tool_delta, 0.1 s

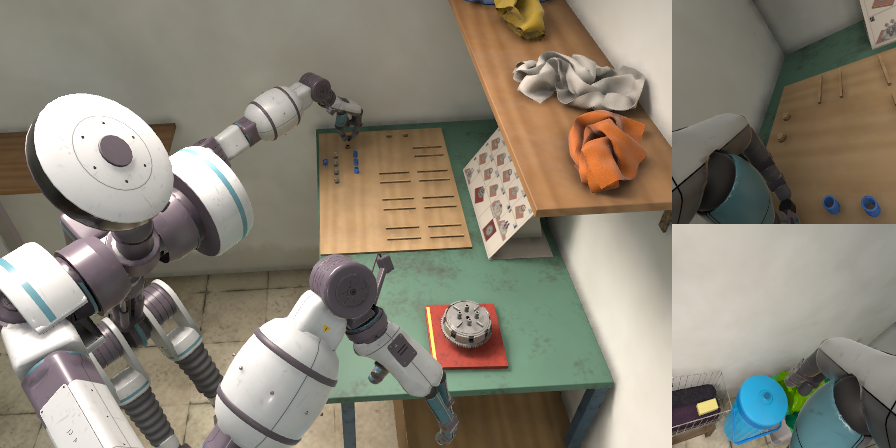R 84 893 507, 0 100 0, 75 0 -66, 119, tips 21 -14 152, 30 130 154, 6 130 155. L -5 1272 1766, -1 100 0, -85 -1 -53, 4, tips 21 -40 153, 24 -74 155, 9 -55 83. Base. Camera 1351, -3 69 72, 100 4 0

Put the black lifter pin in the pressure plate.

R500500500t500500500 L544509496500500505496t500494499i501505499m500501501 B500500500
